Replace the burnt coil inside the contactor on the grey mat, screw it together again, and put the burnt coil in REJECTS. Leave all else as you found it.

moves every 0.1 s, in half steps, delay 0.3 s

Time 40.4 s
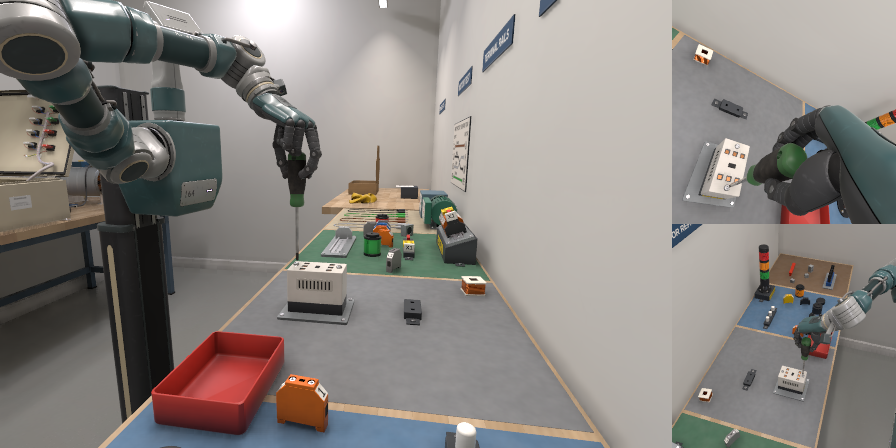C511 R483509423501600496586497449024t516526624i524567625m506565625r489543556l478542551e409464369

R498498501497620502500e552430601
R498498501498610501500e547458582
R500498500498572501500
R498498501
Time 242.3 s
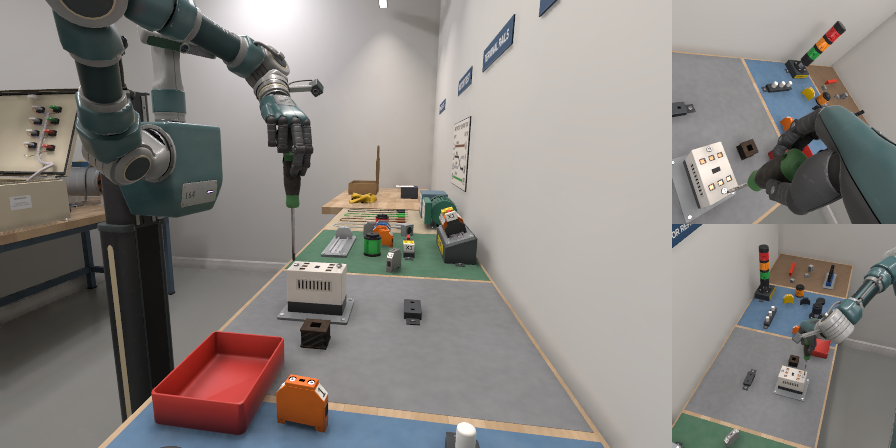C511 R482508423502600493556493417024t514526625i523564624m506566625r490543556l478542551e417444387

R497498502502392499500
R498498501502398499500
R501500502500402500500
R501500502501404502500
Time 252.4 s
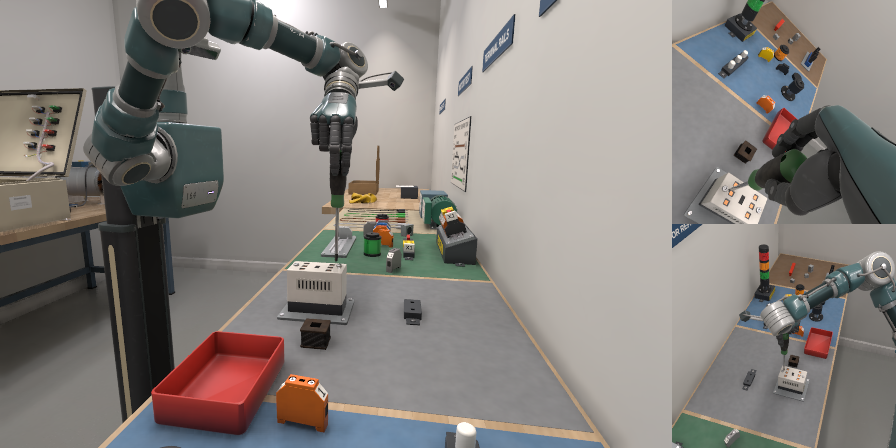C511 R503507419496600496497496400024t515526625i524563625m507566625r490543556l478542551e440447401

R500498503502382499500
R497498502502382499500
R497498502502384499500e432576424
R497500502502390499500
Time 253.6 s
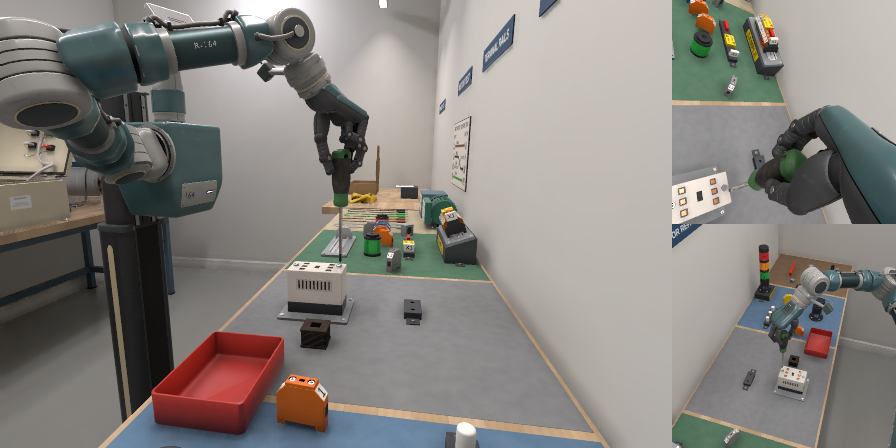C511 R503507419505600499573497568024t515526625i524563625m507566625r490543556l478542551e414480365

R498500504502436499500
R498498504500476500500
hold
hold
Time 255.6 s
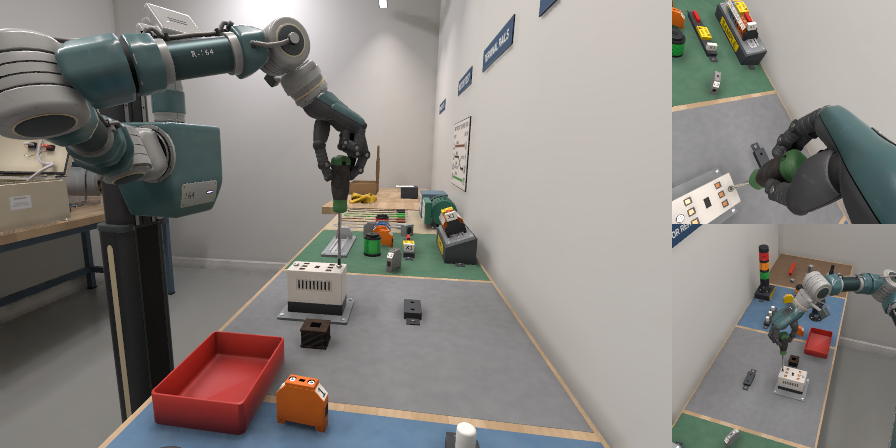C511 R503509419503600503593496536024t515526625i524563625m507566625r490543556l478542551e413483364

R500504503500618500500
R500504503497620500500e580438565
R500504503497620500500e585440576
R499504506497618502500t501525492i498491496m499487496e573424593
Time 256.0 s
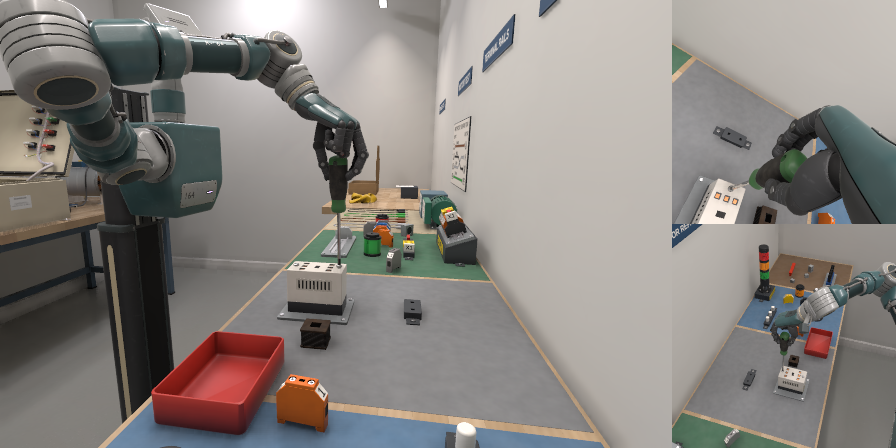C511 R503509419504600500592497461023t515526625i524563625m507566625r490543556l478542551e418473368

R498504504497618502500e556408613
R498504501497620502500e546412621
R498498501497604500500e537436605
R498488501499560498500
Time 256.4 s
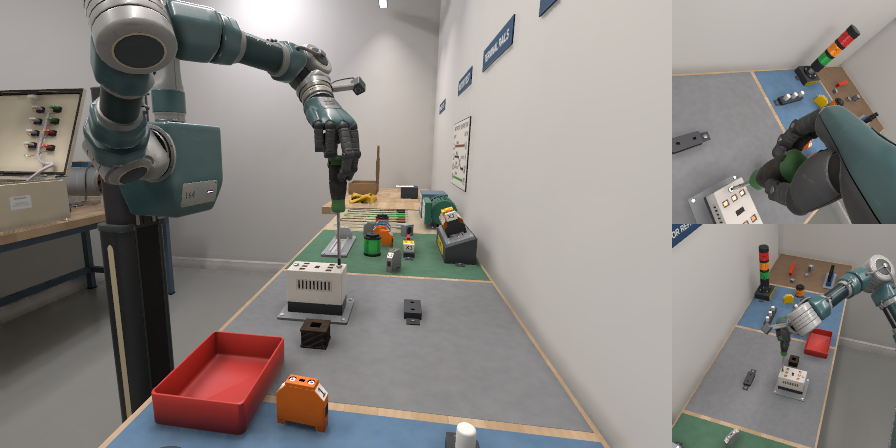C511 R503510419502600497533497406023t515526624i523563624m507566625r490543556l478542551e434460383

R498482501500504500500
R496484501500444500500e462490473
R496490501500402500500e438496444
R495494504500384500500e430522415
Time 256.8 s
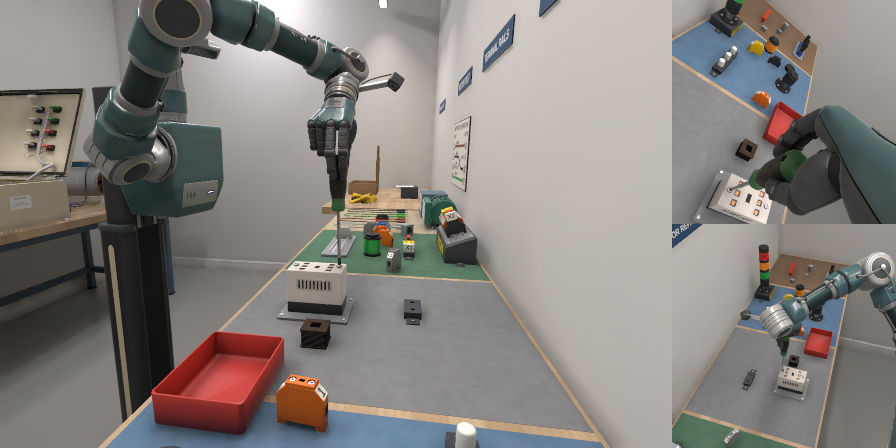C511 R503509419500600496477496403024t515526624i523563624m506567625r490543556l478542551e440446403

R497498502500382500500
R500500503502382499500
R500500503502384499500e422564411
R500498503502386499500
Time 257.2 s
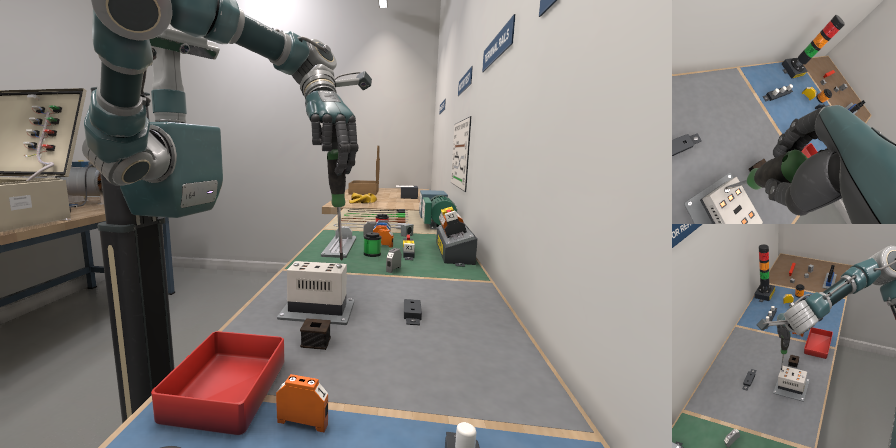C511 R503507419502600497543496410024t515526624i523563624m506567625r490543556l478542551e430446392

R500498503500388500500
R498498501500394500500e457570450
R500500500502398499500
R501498504503400500500e499574468
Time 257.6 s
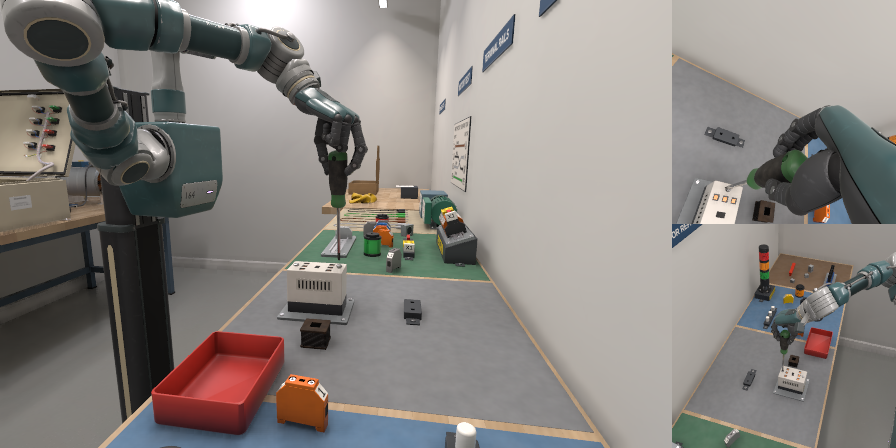C511 R503507419504600500595496470024t515526624i523563624m506567625r490543556l478542551e415459374

R502498503503400500500e529588475
R501500502503394500500e553590487
R500500500501388502500
R498500501501384502500
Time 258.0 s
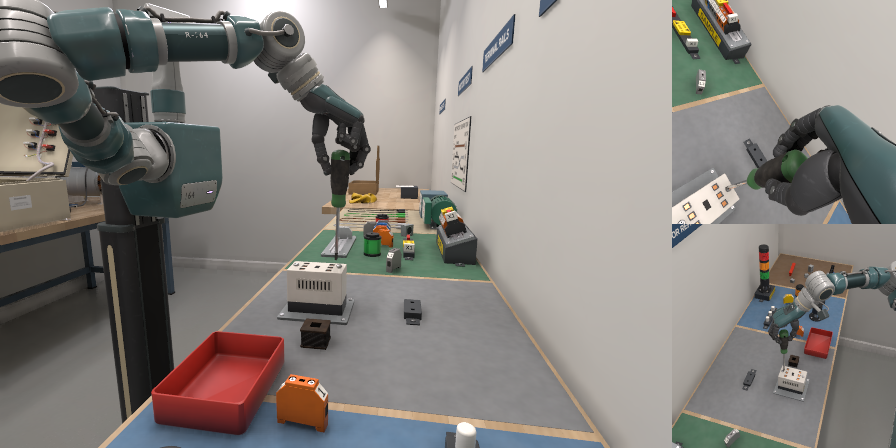C511 R503507419503600502591496541024t515526624i523563624m506567625r490543556l478542551e410473366

R499498506502382499500
R499498506502406499500
R499498506500450500500
R497498502498484501500
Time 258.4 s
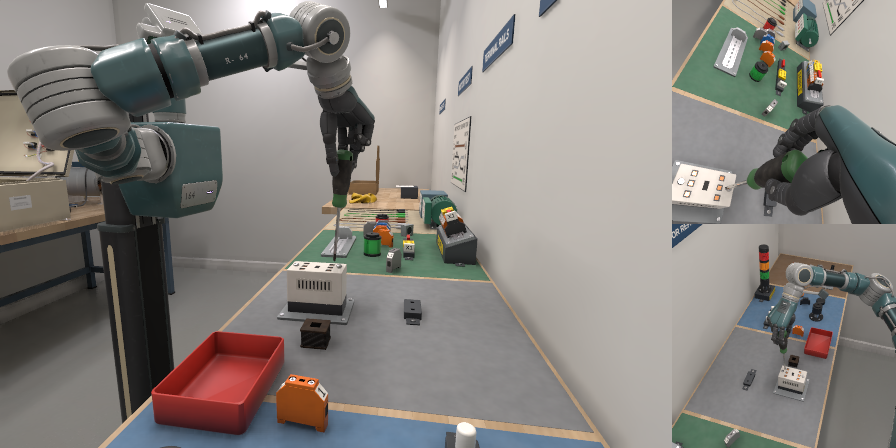C511 R503507419500600504535496593024t515526624i523563624m506567625r490543556l478542551e423486366

hold
hold
R498500504499500496500
R495502504500500490500
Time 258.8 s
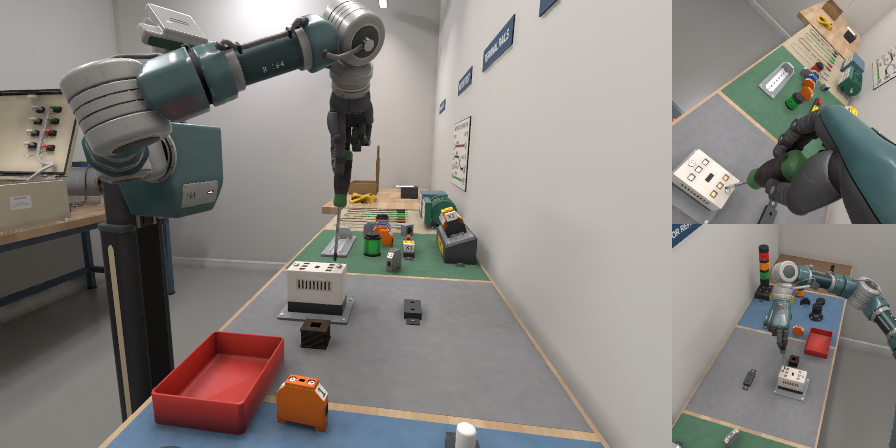C511 R503507419499600504503496600024t515526624i523563624m506567625r490543556l478542551e434488371

R494504502t500525492i499491497m499486494
R495506504
R498510504
R500514503500508500500
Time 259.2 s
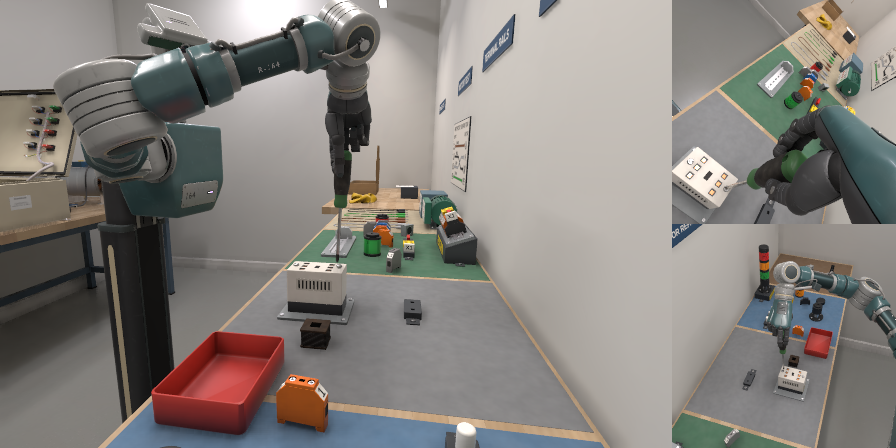C511 R503508419503600504503496600024t515526624i523563624m506567625r490543556l478542551e432488370

R500510503500548500500
R497506502497590500500e427494467
R494504502497608500500
R496504505500610500500e427480477
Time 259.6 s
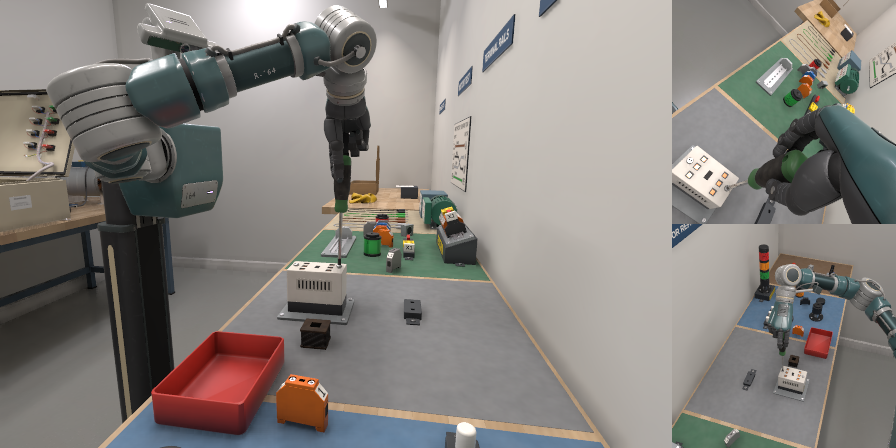C511 R503510419504600504508495600023t514526624i523563624m506567625r490543556l478542551e431489369

R501504504502608499500
R501504504500606500500
R501504504500604500500e489464506
R501504504497604500500
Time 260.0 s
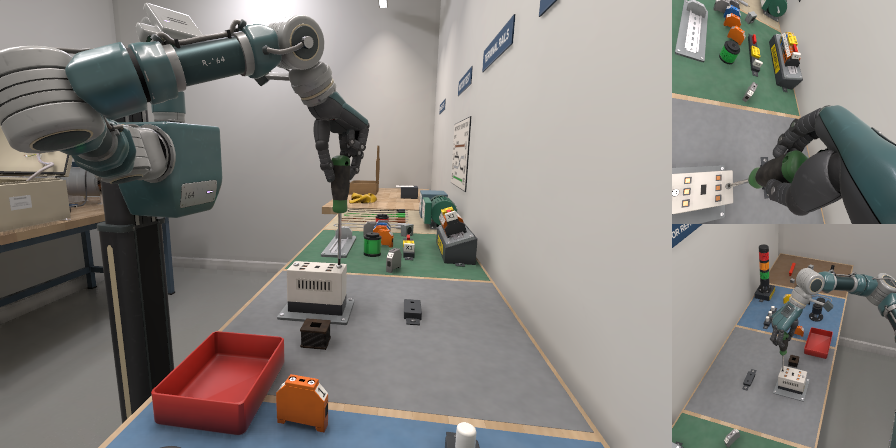C511 R502510419505600500573496568023t514526624i523563624m506566625r490543556l478542551e417487364

R501504504497606500500
R500504503498612501500e555446539
R500504503498616501500
R500504503497618500500e581442564
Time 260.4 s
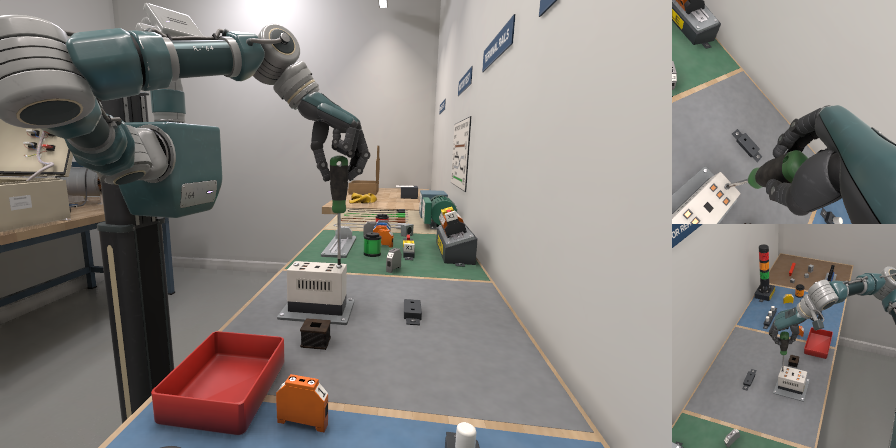C511 R502510419504600497600496502023t514526624i523563624m506566625r490543556l478542551e415479365

R501504504497620500500e578430579
R500504503497620502500e563408600
R498504501497620502500e550398618
R499504498497620502500e544416620
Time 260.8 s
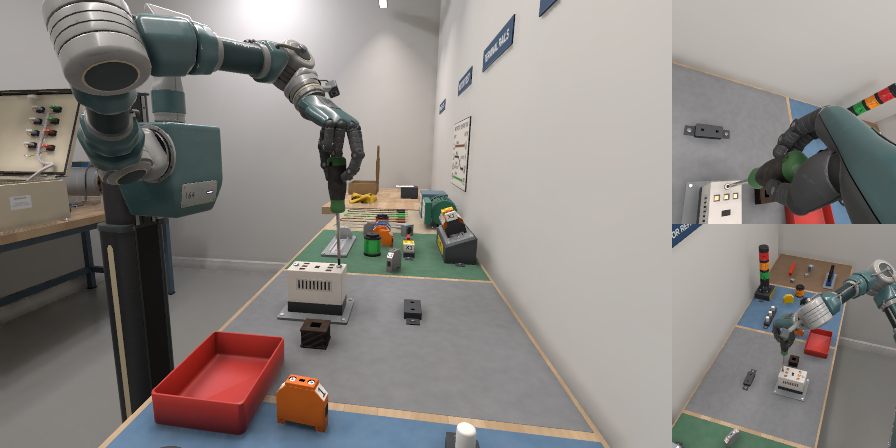C511 R503510419501600496570496429023t514526624i523563624m506566625r490543556l478542551e428468375

R499500498497606500500e542456591
R500490500497564500500
R498482501500512500500
R494482502500450500500
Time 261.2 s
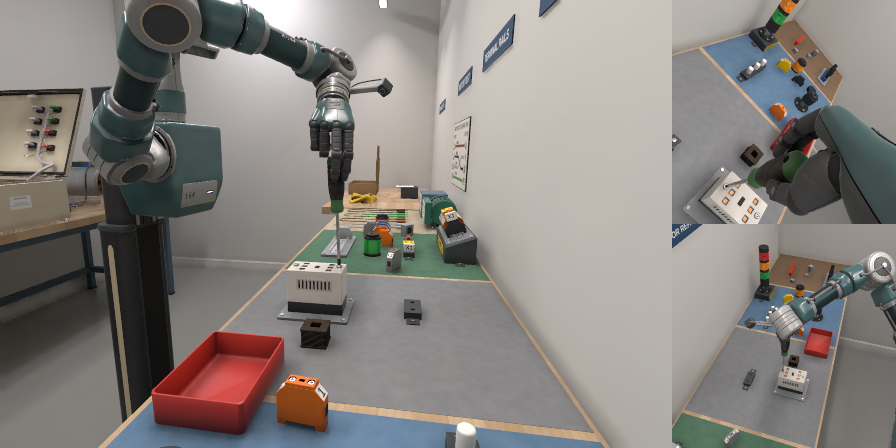C511 R503510419496600496495496400023t514526624i523563624m506567625r490543556l478542551e439449397

R494488505500406500500e444494447
R495496504500384500500e431506429
R498498504500382500500
R500500503500382500500
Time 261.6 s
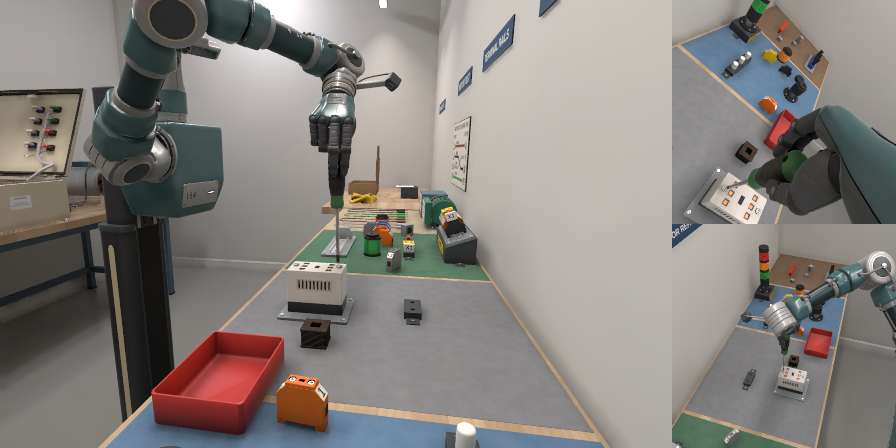C511 R503508419496600496501496400023t514526624i523563624m506567625r490543556l478542551e439447400

R500498503502382499500
R497500502502382499500
R497500502502386499500
R497500502502392499500e449572446
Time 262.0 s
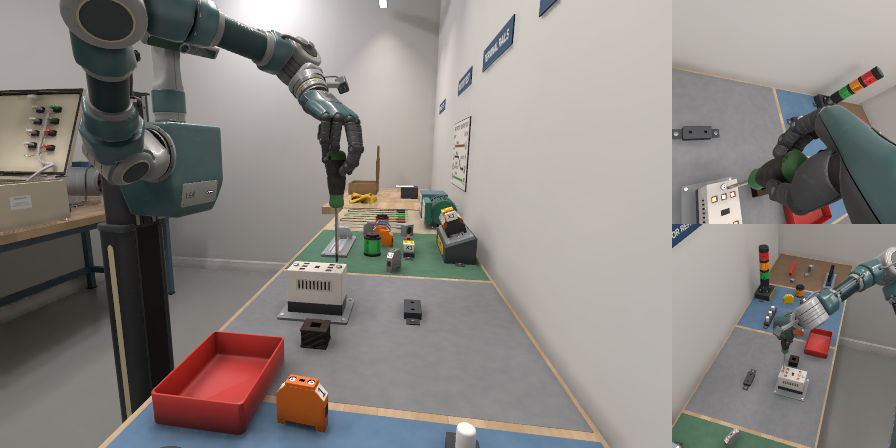C511 R503507419500600494568496426023t514526624i523563624m506567625r490543556l478542551e425451384

R500498503503398500500
R501498502503402500500
R501498502503402500500e516580475
R501498502502398499500e542592483
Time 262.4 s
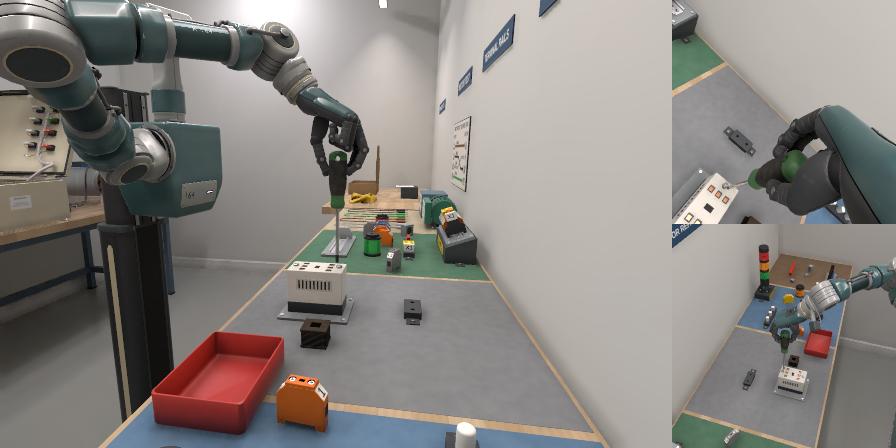C511 R502507419504600496600496507023t514526624i523563624m506567625r490543556l478542551e412466369

R499502498501390502500e563584497
R498500501501384502500
R500498503501382502500
R499498506502402499500t502525492i499492498
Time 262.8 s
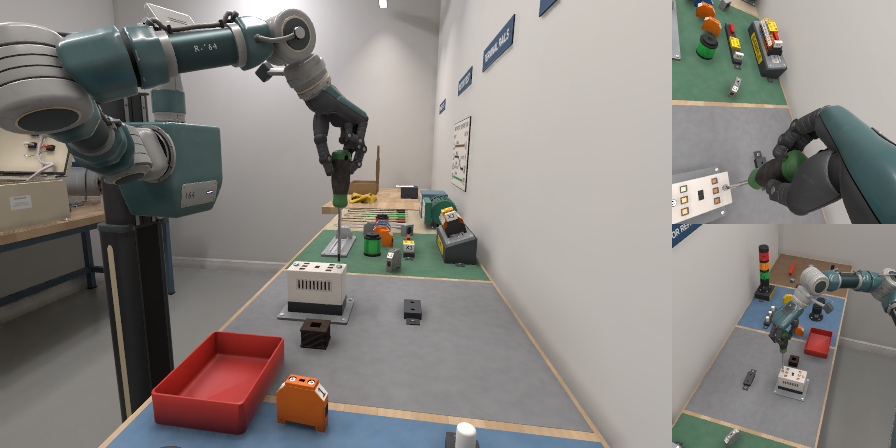C511 R503507419506600500571496570023t514526624i523563624m506567625r490543556l478542551e414481364

R498500504502446499500
R497498502500482500500
hold
hold
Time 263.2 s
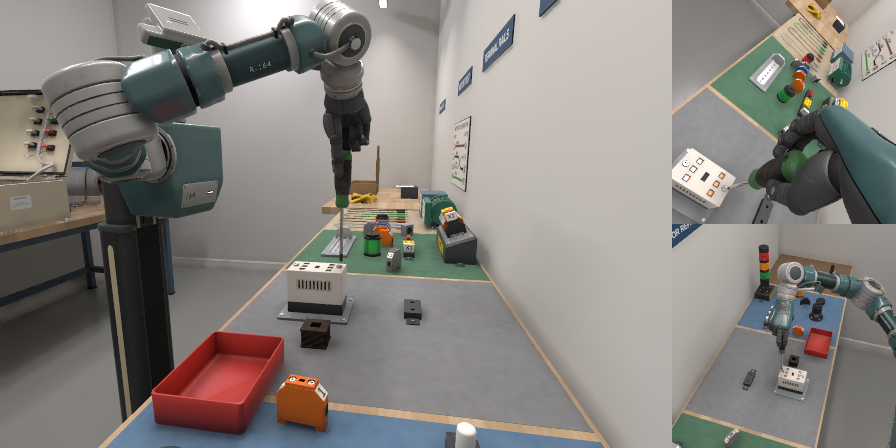C511 R503507419504600504506495600024t514526624i523563624m506567625r490543556l478542551e430489369

R501500504498500507500
R502502506497500510500
R502504506
R498506504
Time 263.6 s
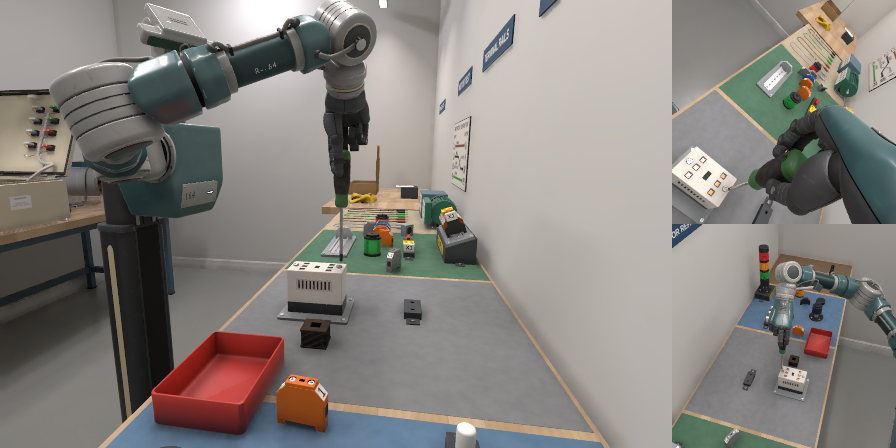C511 R502507419504600504503496600024t514526624i523563624m506567625r490543556l478542551e432489370

R497510502
R498512501500508500500
R500512503500546500500e461498479
R500510503498590501500e425492464
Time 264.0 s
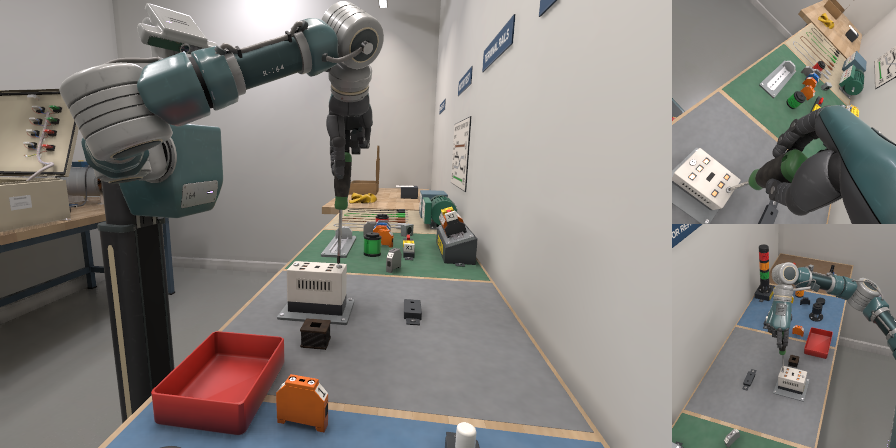C511 R503508419500600503503497600024t514526624i523563624m506567625r490543556l478542551e434489371

R496510501498612501500e411492462
R496510501500614500500e421488472
R500510503500610500500e439482483
R501510504500606500500e461472495
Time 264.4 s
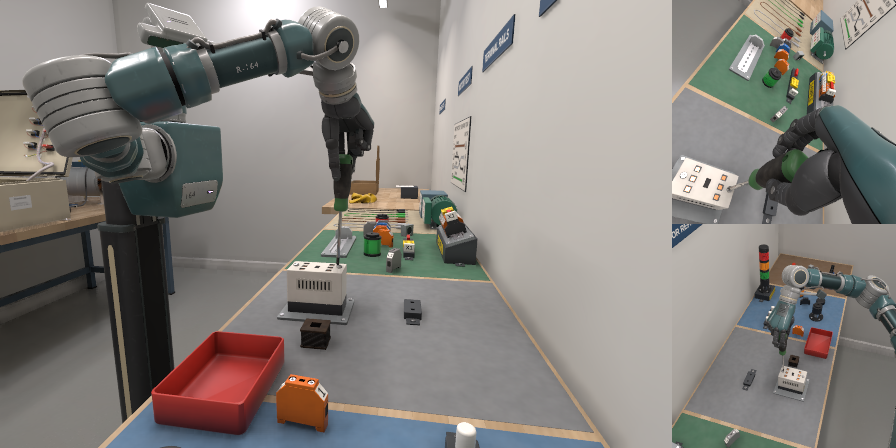C511 R503509419501600503543497590023t514526624i523563624m506567625r490543556l478542551e426488367

R499510506500604500500
R498510504498604501500
R498510504498606501500
R500510503498612501500e548448534
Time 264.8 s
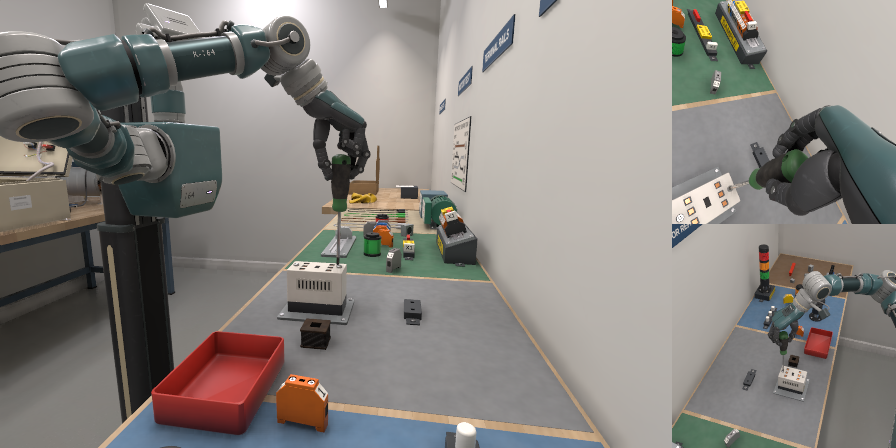C511 R503509419503600502593496536023t514526624i523563624m506567625r490543556l478542551e414483364

R500510503498618501500e566442548
R500510503498620501500e579444561
R500510503498620501500e580440575
R498510504497618502500e566418593
